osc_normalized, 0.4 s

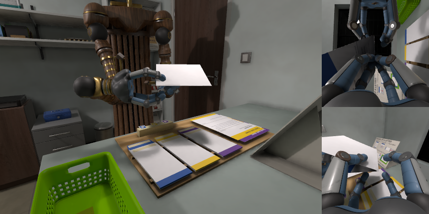R 764 -59 252, 35 94 -1, 66 -26 -70, 70, tips 0 -45 179, 45 0 179, 0 45 179, -44 0 179. L 699 11 246, 94 -33 4, -21 -68 -70, 0, tips 0 8 179, 10 -1 179, 0 -11 179, -10 -1 179. Base. Camera 1309 -275 330, -90 35 -26, 37 93 -2

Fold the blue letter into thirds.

[-0.004, 0.005, -0.001, 0.007, -0.003, 0.003, 0.30, 0.000, 0.013, 0.003, -0.013, 0.000, 0.000, 0.000, -0.008, 0.000, 0.006, 0.000, 0.000, 0.000, 0.000, 0.000, 0.000, 0.000, 0.000, 1.00, 0.000, 0.000, 0.006, 0.000, 0.005, 0.006, 0.000, 0.000, 0.000, 0.000, 0.000, 0.000, 0.000, 0.000, 0.000]
